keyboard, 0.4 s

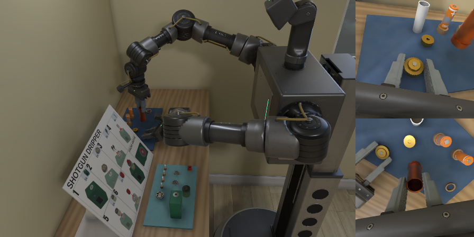R -206 732 1114, 0 100 0, -69 0 72, 26. L -184 826 1032, -83 47 32, 36 0 93, 33. Base. Camera 854, -3 58 81, 100 4 0

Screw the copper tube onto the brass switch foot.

R> d13 r3 s55 q45 x5 L> x4
